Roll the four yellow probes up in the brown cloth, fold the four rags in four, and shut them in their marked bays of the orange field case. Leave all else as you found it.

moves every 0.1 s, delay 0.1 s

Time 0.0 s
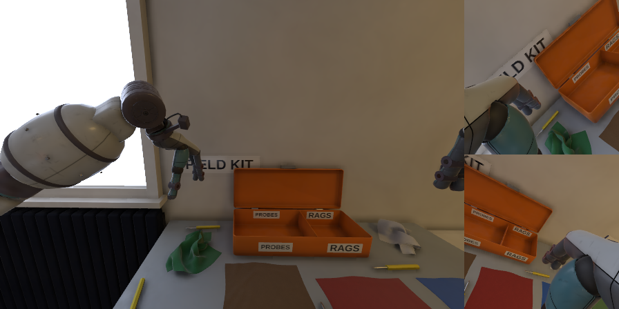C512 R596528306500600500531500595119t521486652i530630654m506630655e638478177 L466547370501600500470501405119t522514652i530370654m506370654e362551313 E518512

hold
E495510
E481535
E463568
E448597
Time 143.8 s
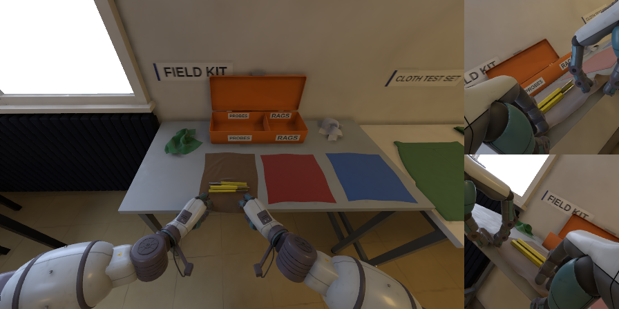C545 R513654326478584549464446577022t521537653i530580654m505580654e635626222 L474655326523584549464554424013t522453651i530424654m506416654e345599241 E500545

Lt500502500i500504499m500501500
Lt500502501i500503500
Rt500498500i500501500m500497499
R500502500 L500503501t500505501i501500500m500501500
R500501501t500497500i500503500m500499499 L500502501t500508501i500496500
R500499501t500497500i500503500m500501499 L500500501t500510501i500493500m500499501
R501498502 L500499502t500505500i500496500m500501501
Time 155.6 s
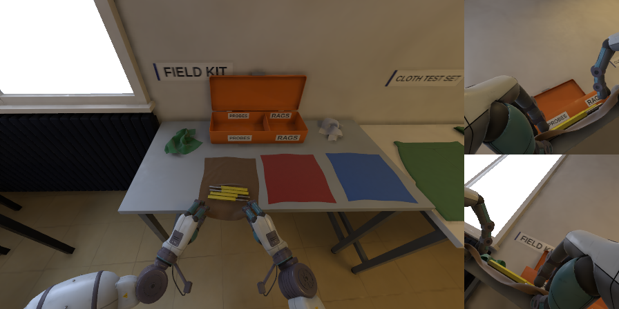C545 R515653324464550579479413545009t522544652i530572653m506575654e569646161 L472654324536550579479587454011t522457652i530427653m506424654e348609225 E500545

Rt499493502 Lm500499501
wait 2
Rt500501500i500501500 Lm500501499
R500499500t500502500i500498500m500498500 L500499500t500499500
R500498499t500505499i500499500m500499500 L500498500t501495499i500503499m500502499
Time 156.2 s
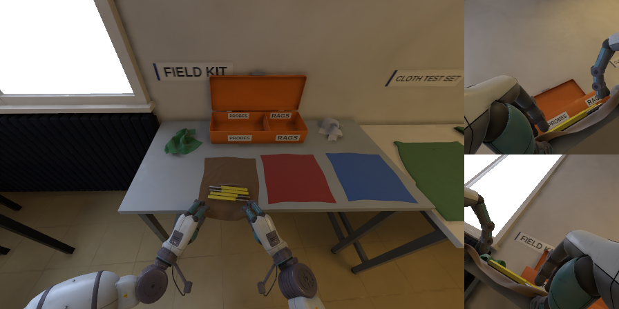C545 R515653324464550579479413545017t521539653i530577654m506577655e569646161 L472654324536550579479587454017t521461653i530423654m506423655e348609225 E500545

R500498499t500501500i500500501m500499500 L500498500t500499500i500501500m500501500
R500498499t500503500i500498500m500496500 L500498500t500497500i500504500m500504500
R500498500t500503500i500495500m500495500 L500498499t500498501
R500497500t500504500i500494500m500495500 L500498499t500497500i500504500m500504500
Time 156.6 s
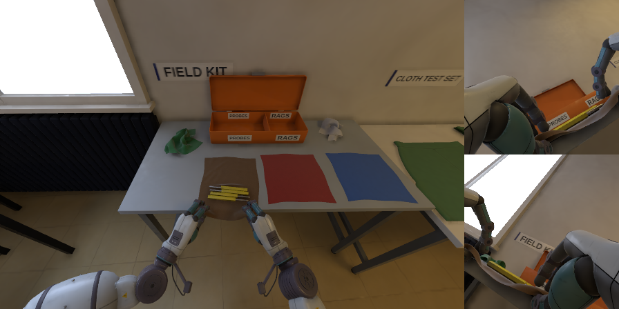C545 R515652324464550579479413545013t521542653i530576655m506575655e570646161 L472653324536550579479587454012t522458653i530425654m506425654e348609225 E500545

Rt500504500i500495500m500495500 L500498500t500496500i500504500m500504500
R500498500t500503500i500495500m500495500 L500498500t500495500i500504500m500504500
Rt500504500i500494500m500495500 Li500504500m500504500
Rt500504500i500494500m500495500 Lt500496500i500505500m500504500
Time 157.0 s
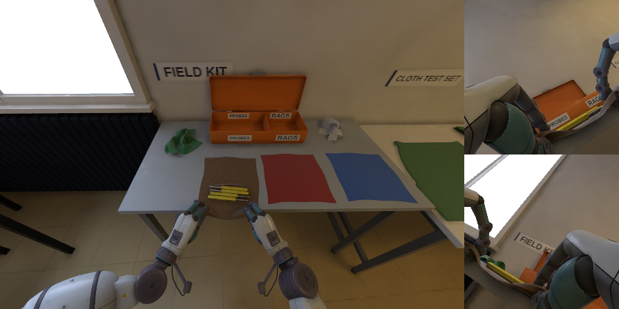C545 R515651324464550579479413545001t522547653i530569655m506568655e571645161 L472652324536550579479587454002t522454653i530431654m506431654e348608225 E500545

Rt500504500i500494499m500495499 Lt499496500i500505500m500504500
Rt500505500i500494499m500495500 Lt499495500i500505500m500504500
Rt500503500i500495499m500499500 Lt500494499i500506499m500505500
Rt500510497i499492497m500497498 Lt501494498m500501500
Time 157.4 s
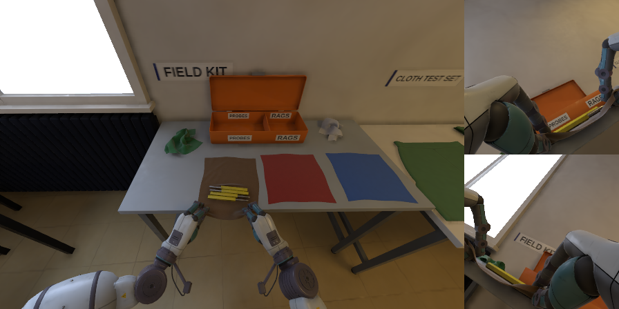C545 R515651324464550579479413545000t522548654i530565656m506563655e571645161 L472652324536550579479587454000t521451654i530433656m506436654e348608225 E500545

Rt501518494i499487495m500494497 Lt502486495i499510496m500503498
Rt502523492i499485494m500492497 Lt502479493i499514494m501504497
Lt503478492i499516494m501505497
Rm501494497 Li499516494
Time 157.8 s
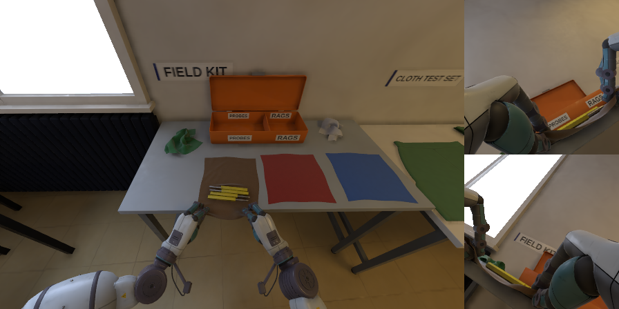C545 R515651324464550579479413545000t521547655i531562655m506561654e571645161 L472652324536550579479587454000t521450654i530434656m506438654e348608225 E500545

hold
hold
R500499500498500500500 L500499501499500500500
R499497501497500500500 L500497501497500500500
R500495503495499500500 L500496502495500500500
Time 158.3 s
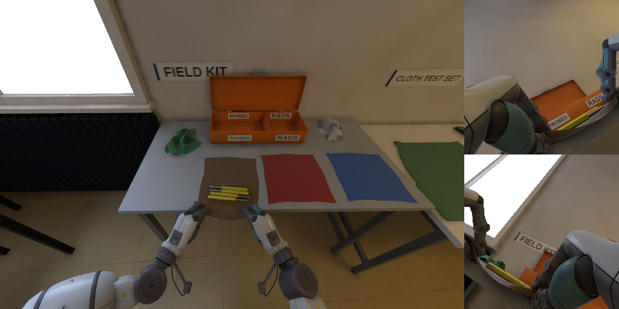C545 R515651324464550579479414546000t521547655i531561654m506561655e573645162 L472652324536550578479586454000t521450654i531434656m506438654e348608225 E500545

R500495503493499500500 L500495503493500500500
R502494503492500499500e592482550 L500494504492500500500
R502495503491500499500 L501493504491501500500
R500494503490500500500 L500493504490501500500
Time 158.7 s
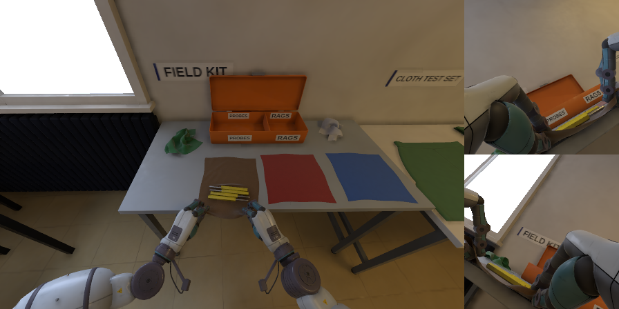C545 R515649325464557574479418553000t521547655i531561654m506561655e603641176 L472651325536557574479582447000t521450654i531434656m506438654e346606226 E500545

R500493504489500500500 L499492504489500500500
R500493505488500500500 L499492504488500500500
R501493505488499499500 L500492504489500501500
R501493505489499499500 L500493505489500501500
